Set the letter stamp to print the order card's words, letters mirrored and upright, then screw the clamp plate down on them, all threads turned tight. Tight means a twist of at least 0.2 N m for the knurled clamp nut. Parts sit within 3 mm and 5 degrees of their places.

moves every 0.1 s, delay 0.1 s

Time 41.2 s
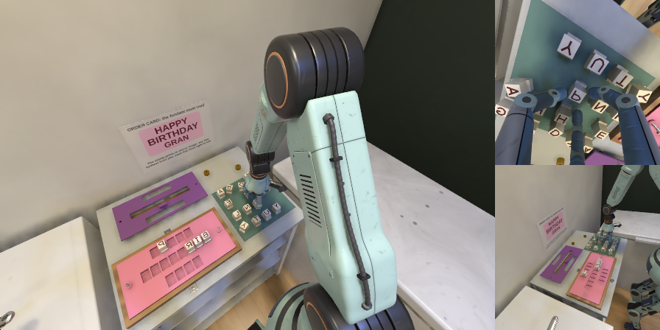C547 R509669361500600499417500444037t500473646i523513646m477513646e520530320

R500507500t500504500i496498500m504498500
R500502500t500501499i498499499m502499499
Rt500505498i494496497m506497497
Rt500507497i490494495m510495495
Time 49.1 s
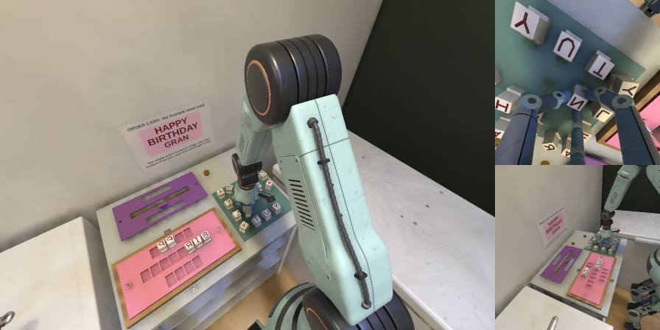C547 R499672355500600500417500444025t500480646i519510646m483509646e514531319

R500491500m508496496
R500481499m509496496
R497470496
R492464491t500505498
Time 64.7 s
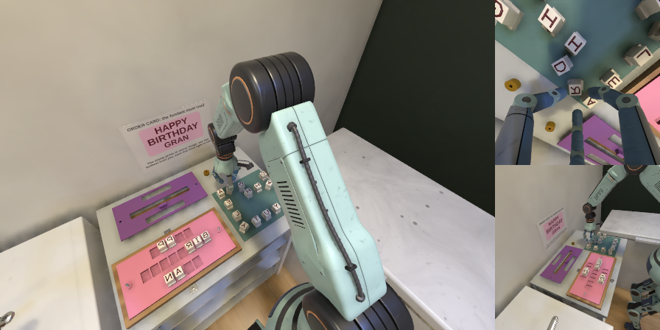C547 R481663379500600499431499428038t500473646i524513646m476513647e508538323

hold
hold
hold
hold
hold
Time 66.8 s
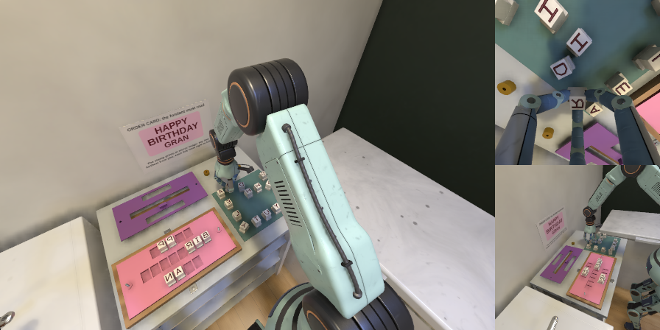C547 R481667378500600500432500427023t500479646i517511646m485509645e507541326

R492472475500521500500
R487483461500534500500
R482492451500543500500t500506498i492494496
R481498447499547501500t500507497m507496497
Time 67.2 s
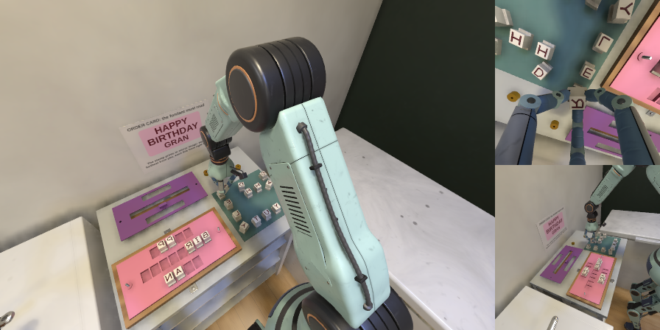C547 R476656366500600501409501458023t500479646i517511646m485509645e508531316

R481500445499548501500t500508497i491493495
R481500444499549501500
R481500444500549501500
R480501444500550501500
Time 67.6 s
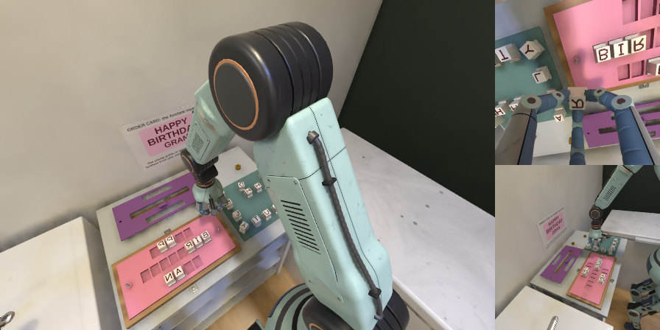C547 R468656342500600501404500528023t500479646i517510645m485509645e505525304

R480501446499549501500
R480501444499550501500
R482501446499548501500
R483503450499544501500
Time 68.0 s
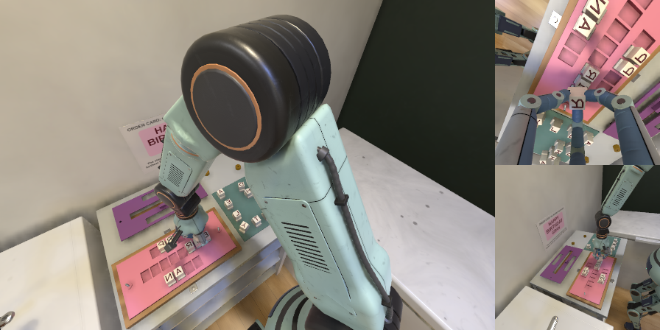C547 R460656318501600501447499585023t500479646i517510645m485509645e502521294

R486510460499536501500
R490517473499524501500
R494518486499513501500
R498514496
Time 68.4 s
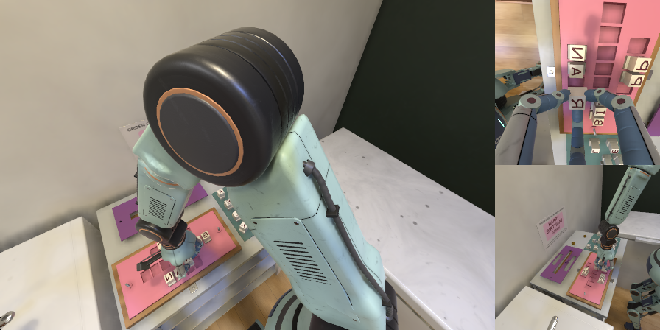C547 R454661303500600501490499600023t500479646i517510645m485509645e496522288

R501508500499501500500
hold
hold
hold
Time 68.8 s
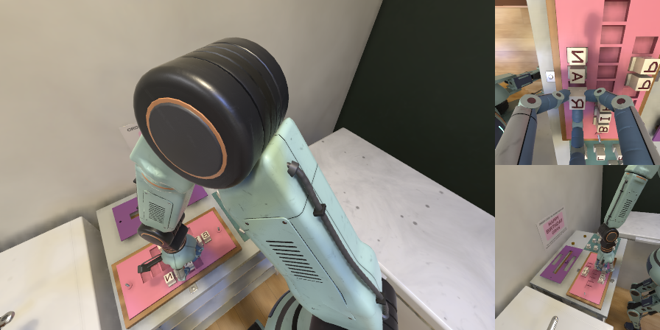C547 R454664302500600500492500600023t500479646i517510645m485509645e493524289

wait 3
R498505499500499501500
R496510498499499501500
R497511499499499501500
R499508500
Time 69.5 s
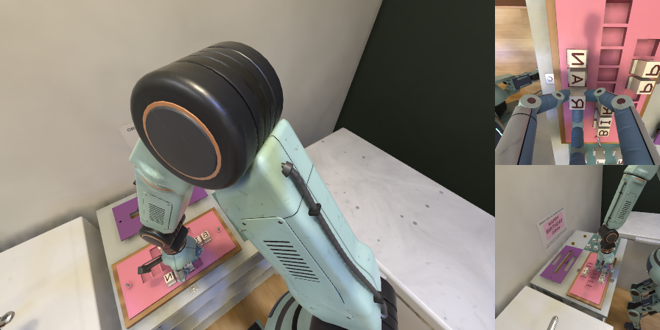C547 R453666302499600500492500600023t500479646i517510645m485509645e492526290

R500507500
R500506500
R500504500
hold
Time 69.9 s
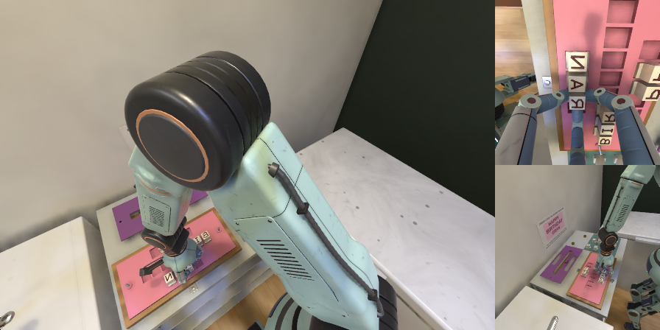C547 R453670302499600499491501600023t500479646i517510645m485509645e490528291

hold
Rt500506498i494494497m505497498
Rt500502499i498498499m502499499
Rt500499500i501501500m499501500
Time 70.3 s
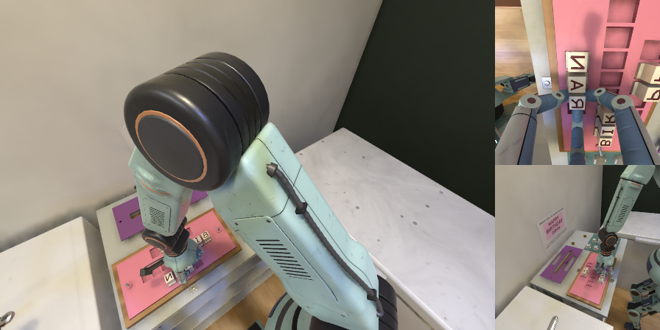C547 R453670302499600499491501600023t500479646i517510645m485509645e489528291

Rt500497500i502501500m497501500
Rm498501500
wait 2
Ri501501500m497502501
Rt500499500i502501500m496502501
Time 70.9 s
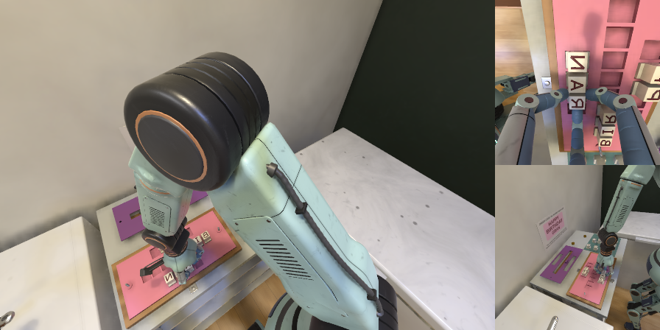C547 R453670302499600499491501600028t500476646i519511646m483510645e489528291

Rm496502501
Rt500499501i502501501
R500499500
R500491500
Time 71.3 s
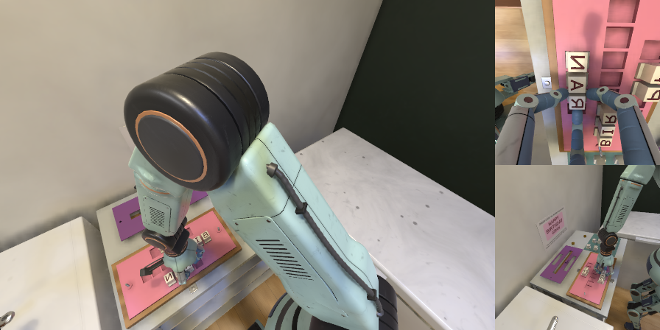C547 R453670302499600499491501600033t500475646i521512646m479512646e489528291

R501482502
R508477512500504500500
R517479525500508499500t500498500i502501500m498502501
R526487539500512499500
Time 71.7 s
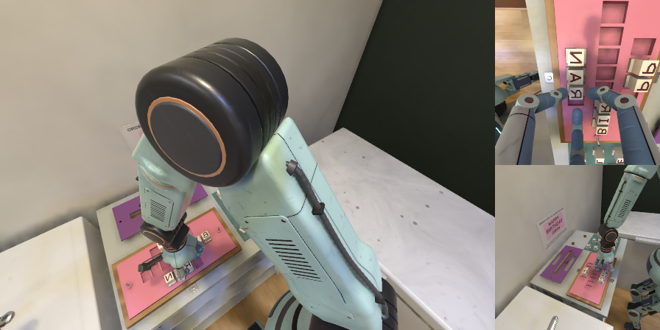C547 R455663304498600499493501600034t500475647i522513647m479512646e495524290

R532496549500515499500
R535499553500517500500
R536500554501517500500m499500500
R537500554501517499500
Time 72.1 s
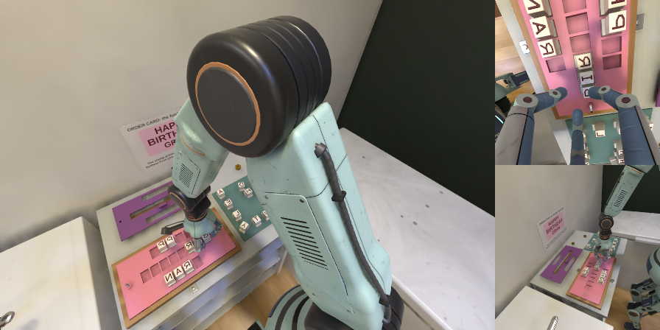C547 R467660323499600499514501599038t500473647i524514647m477514647e504522297

R536500555501518499500
R536500554501518499500
R536500555501517499500
R535500554500517499500
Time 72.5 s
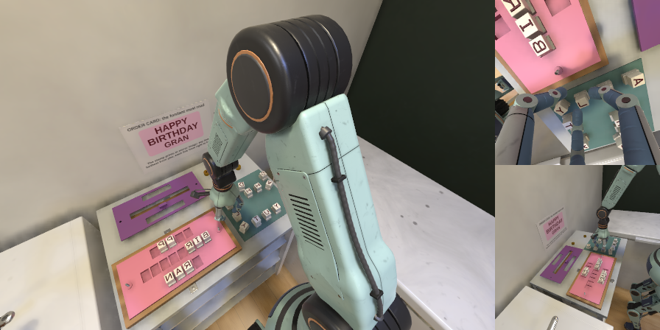C547 R483660347499600499540501592039t500473647i524514647m476514647e511524307

R536500554500517499500
R536500554501517499500
R535500554501517499500
R535500554501517499500
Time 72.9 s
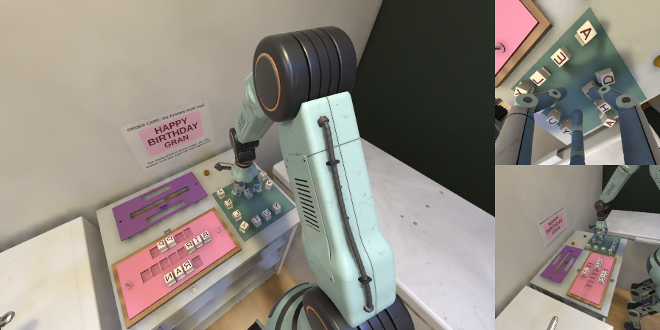C547 R499660370499600499562501579039t500473647i524514647m476514647e518529318

R534501552501517499500
R529505543501514499500
R522509533501510499500
R513512520501506500500
